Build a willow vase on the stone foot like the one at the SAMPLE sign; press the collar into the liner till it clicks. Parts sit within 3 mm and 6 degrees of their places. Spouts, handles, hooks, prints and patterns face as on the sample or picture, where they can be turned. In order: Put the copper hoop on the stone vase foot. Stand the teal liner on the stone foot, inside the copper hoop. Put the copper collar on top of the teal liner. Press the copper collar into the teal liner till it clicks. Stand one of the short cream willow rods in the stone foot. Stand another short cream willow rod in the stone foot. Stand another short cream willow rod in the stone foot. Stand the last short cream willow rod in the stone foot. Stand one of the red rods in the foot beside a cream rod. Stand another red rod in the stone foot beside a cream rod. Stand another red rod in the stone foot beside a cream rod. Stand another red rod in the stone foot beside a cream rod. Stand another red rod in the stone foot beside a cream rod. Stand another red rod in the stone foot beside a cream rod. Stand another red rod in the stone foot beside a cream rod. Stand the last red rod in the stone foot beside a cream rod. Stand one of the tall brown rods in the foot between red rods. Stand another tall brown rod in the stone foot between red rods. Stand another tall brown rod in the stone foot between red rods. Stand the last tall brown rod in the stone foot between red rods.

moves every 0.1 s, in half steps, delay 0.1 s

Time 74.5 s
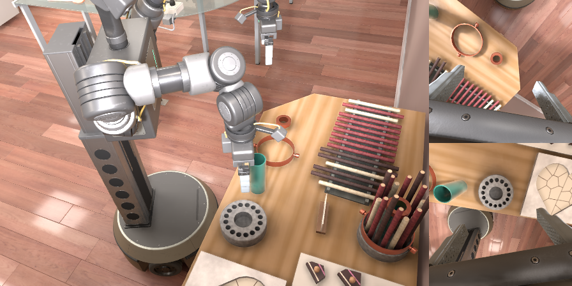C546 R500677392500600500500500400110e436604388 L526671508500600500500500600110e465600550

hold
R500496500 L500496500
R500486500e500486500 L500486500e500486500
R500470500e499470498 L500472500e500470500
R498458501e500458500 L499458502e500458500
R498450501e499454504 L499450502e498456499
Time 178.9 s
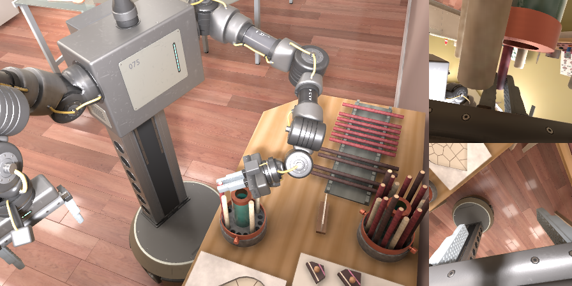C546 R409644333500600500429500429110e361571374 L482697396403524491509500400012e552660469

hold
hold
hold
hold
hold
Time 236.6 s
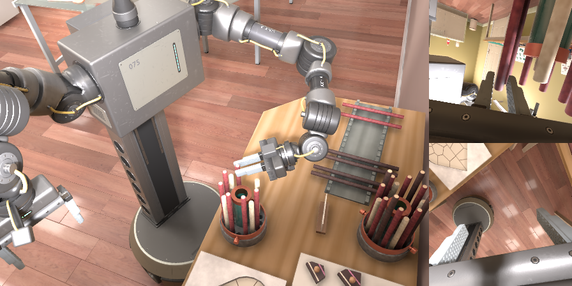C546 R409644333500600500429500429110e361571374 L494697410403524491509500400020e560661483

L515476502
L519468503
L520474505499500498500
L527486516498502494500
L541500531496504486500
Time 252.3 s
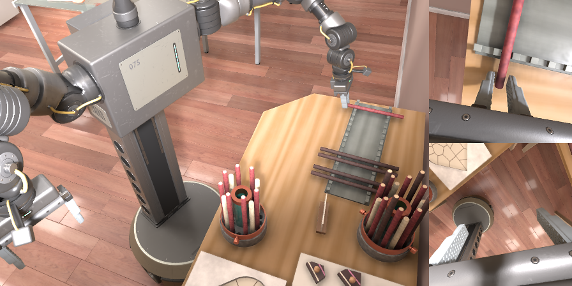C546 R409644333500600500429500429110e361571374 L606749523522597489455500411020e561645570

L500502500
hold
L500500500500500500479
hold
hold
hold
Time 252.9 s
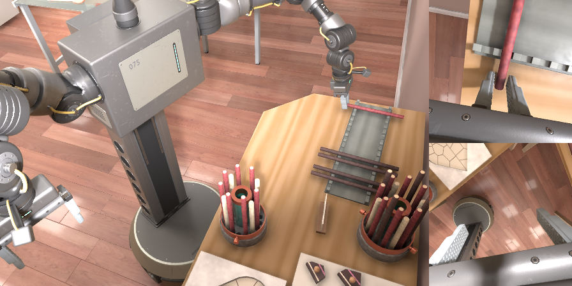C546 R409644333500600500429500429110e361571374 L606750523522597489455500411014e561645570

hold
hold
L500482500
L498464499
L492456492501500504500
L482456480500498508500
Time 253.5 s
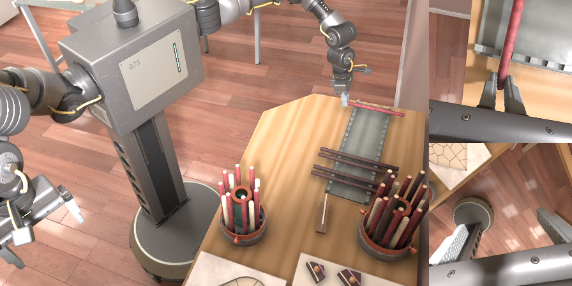C546 R409644333500600500429500429110e361571374 L606746523522597489455500411012e560644571

L468450457502494514500
L452444436502492522500
L443444426503492526500
L440446423503490528500
L440450423504490530500
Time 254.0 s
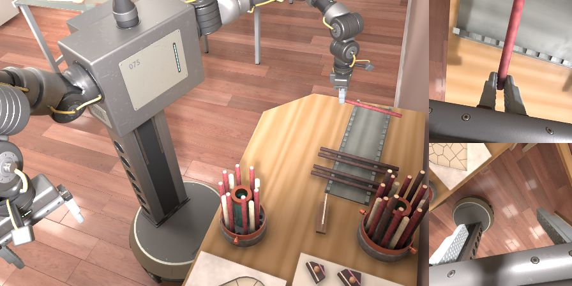C546 R409644333500600500429500429110e361571374 L597732511508599491460495409012e564639565

L437450419504490530500
L437452419504490530500e522470428
L437452417504490530500e519464423
L437454419502490531500e513462424
L437454417502490531500e510464427
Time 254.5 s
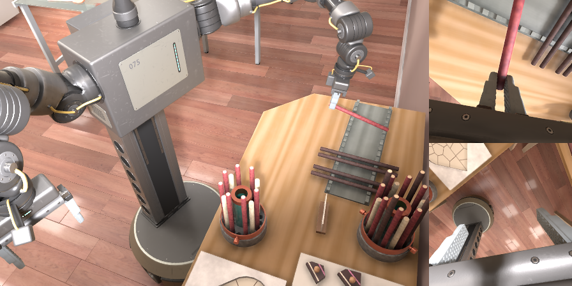C546 R409644333500600500429500429110e361570374 L580719490482598494471489405012e570632547

L439454417502488531500
L439456417504488532500e505480426
L437458417502490532500e502480427
L438456415502490531500e499484434
L438458413502488531500
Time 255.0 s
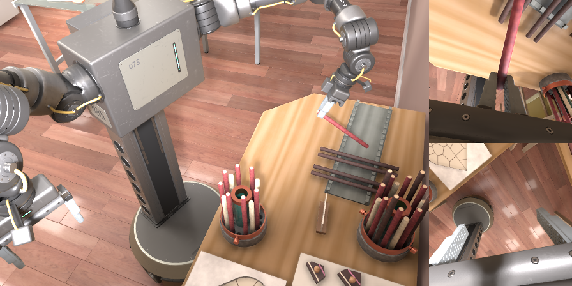C546 R409644333500600500429500429110e361570374 L564707468456589494485485402012e571625527

L436460413502488532500
L436462415502488532500
L438462415502488532500
L440462414502488532500
L438464413502488532500
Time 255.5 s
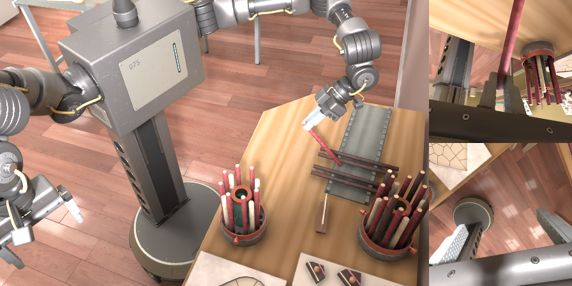C546 R409644333500600500429500429110e361571374 L547696444433573490500486401012e570627510

L438466413502488532500
L440466412503488534500
L441466410503488534500
L441468410503486534500
L442470412502486532500
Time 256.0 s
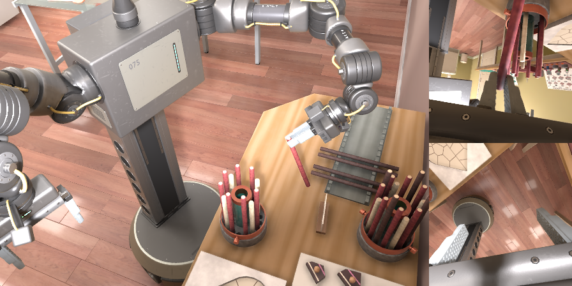C546 R409644333500600500429500429110e361571374 L530687421415550484514492401012e567637494

L443470416502488532500
L448476429501490529500
L455486446501492520500
L460498465501494512500
L462506483500496506500
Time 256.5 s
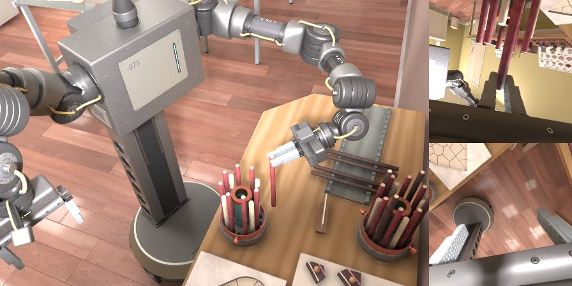C546 R409644332500600500429500429110e361571374 L516680400407527476524500403012e561651482

L469510494
L479508499
L488504501
hold
hold
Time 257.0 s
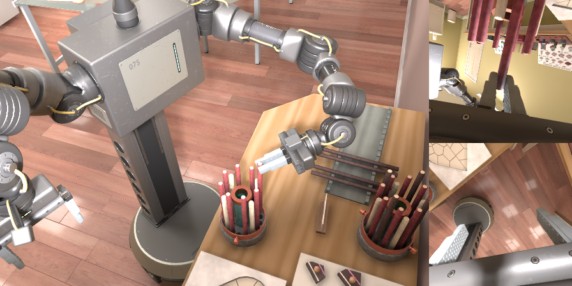C546 R409644333500600500429500429110e361571374 L508682398406524475526500403012e560657481

hold
L500514500
L500528500
L500530500
L500526500
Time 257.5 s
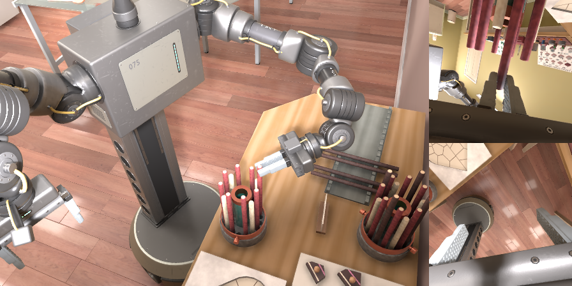C546 R409644333500600500429500429110e361571374 L508686398406524475526500403012e560659481

L500522500
L500516500
L501514502
L501516502
L500520500
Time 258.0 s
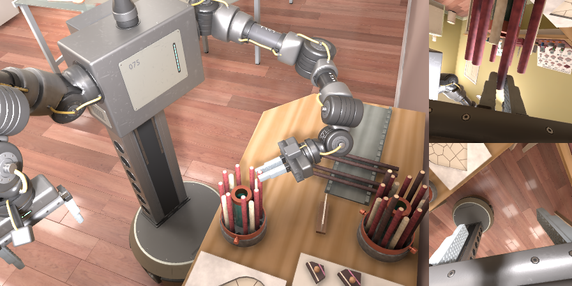C546 R409644333500600500429500429110e361571374 L508691398406524475526500403012e559661480

L500522500
L500522500
L498522501
L498516501
L500510500
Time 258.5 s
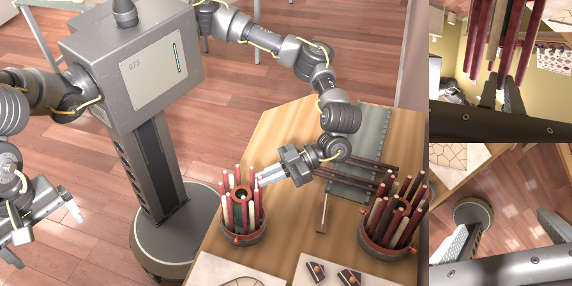C546 R409644333500600500429500429110e361571374 L508697398406524475526500403012e558663480

hold
hold
hold
L500504500499500498510
L500504500499500498508
hold
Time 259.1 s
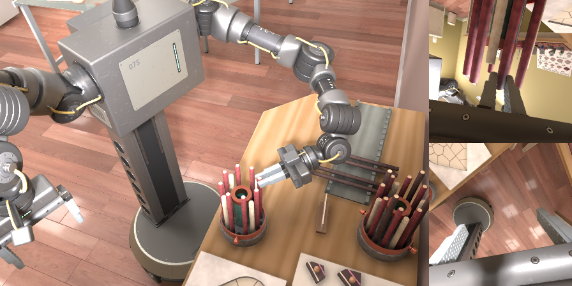C546 R409644333500600500429500429110e361571374 L508697398406525475526500403016e558663479

L502498499500500500500
L502496501
L509482504
L518470506
L520470505
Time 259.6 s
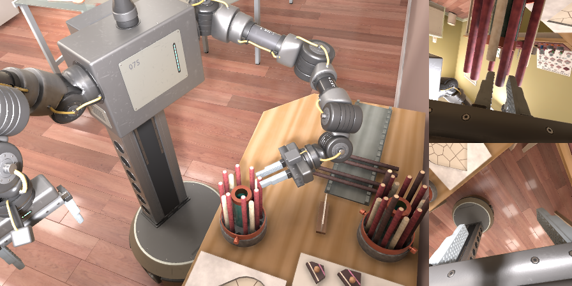C546 R409644333500600500429500429110e361571374 L510695398406525475526500403020e558662480

L518480506501502496500
L523492510499504490500
L533502516497506482500
L541516522497510474500
L545526530498512468500
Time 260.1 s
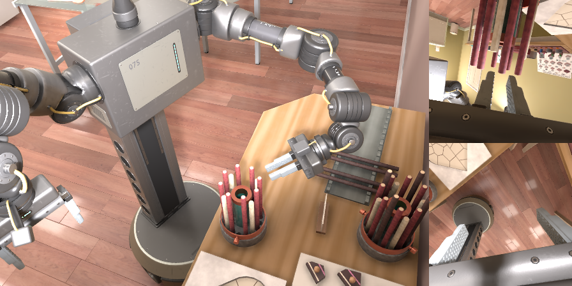C546 R409644333500600500429500429110e361571374 L517693401408534478522496403020e560654480

L544534532497512466500
L542538532497514464500
L538540534497514464500
L533540533497512464500
L534542535497512464500
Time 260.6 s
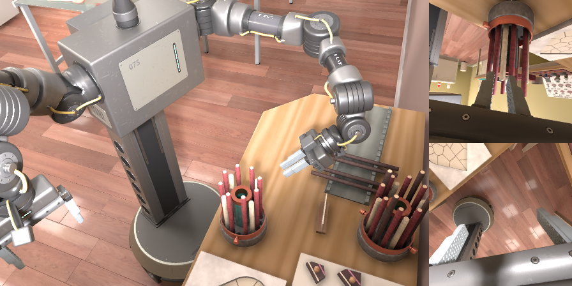C546 R409644333500600500429500429110e361571374 L528702410422560486508488401020e561640479

L532542537497514464500
L530540536497514464500
L530542536496512462500e506476521
L532542535497512464500
L532542537497514464500
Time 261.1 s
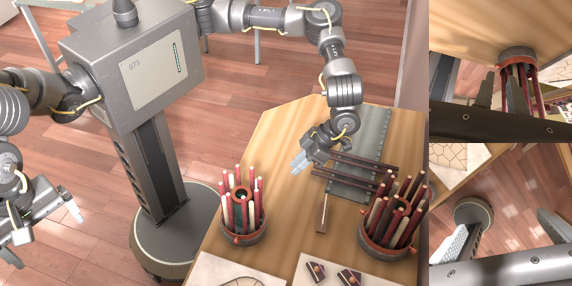C546 R409644333500600500429500429110e361571374 L537714419445583492492485402020e563634484

L534542535497514464500
L533540533497512464500
L534538535497512466500
L536538534497512464500
L537538532497512464500
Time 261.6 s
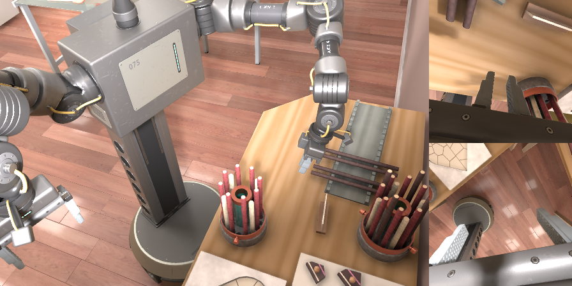C546 R409644333500600500429500429110e361571374 L546725428474596494475487404020e565632489

L537536532497514464500
L535534532497514464500
L535530532497512464500e501496504
L532528529496512468500
L529526525496510470500
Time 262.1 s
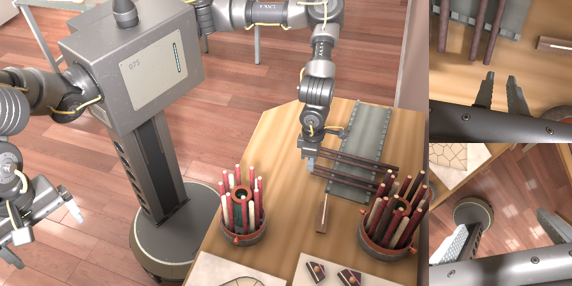C546 R409644333500600500429500429110e361571374 L556734437506599492460495408020e566632492

L522524521498508476500
L514522515500506484500
L508520508500504492500
L503520503e502524501
L501512502499500498500
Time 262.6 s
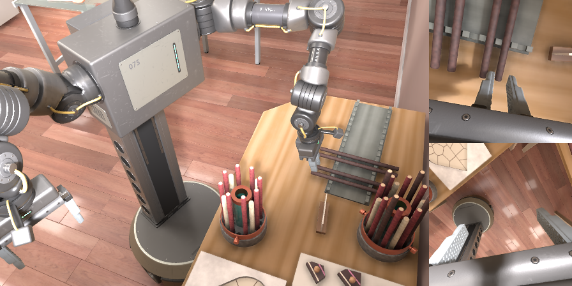C546 R409644333500600500429500429110e361571374 L560740441521597489454500411020e566634492

hold
hold
hold
L499516498
L499530498
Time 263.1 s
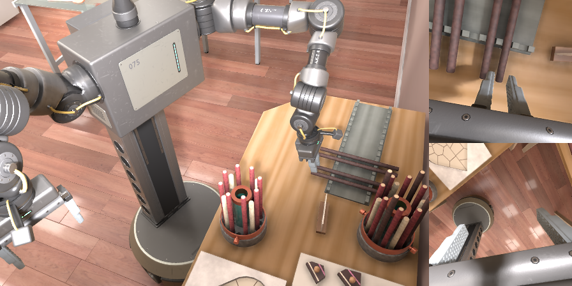C546 R409644333500600500429500429110e361571374 L560741441522597489455500411020e567637492

L502534499501498502500
L500528500
L500522500500500500500
L498514501
L500508500
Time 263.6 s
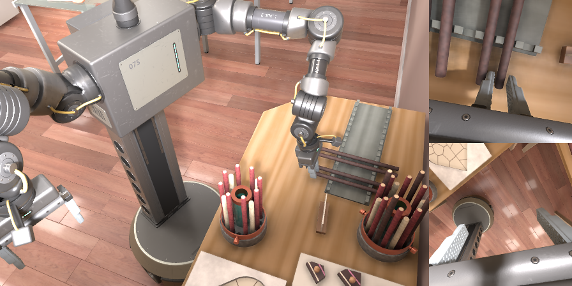C546 R409644333500600500429500429110e361571374 L560749441521597490455500411020e566642491

hold
hold
L500500500500500500479
hold
hold
hold
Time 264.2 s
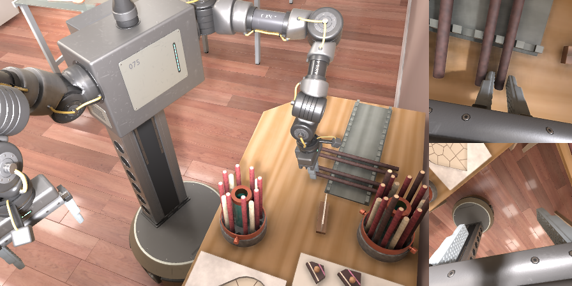C546 R409644333500600500429500429110e361571374 L560750441521597489455500411013e566643491

hold
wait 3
L500480500
L498460501
L490448501501498504500
L478444504503498512500
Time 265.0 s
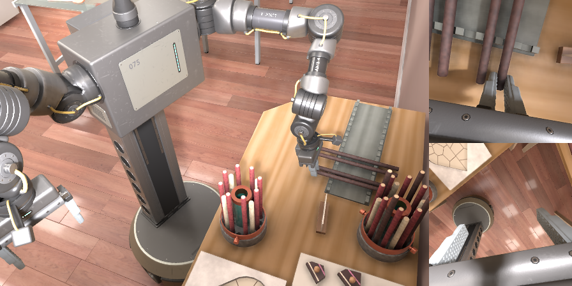C546 R409644333500600500429500429110e361571374 L560746440521597489455500411012e566640492

L459432502506496521500
L442422501508494531500e498446507
L432420501511494534500e494446502
L430422500512494536500
L427424498512492536500
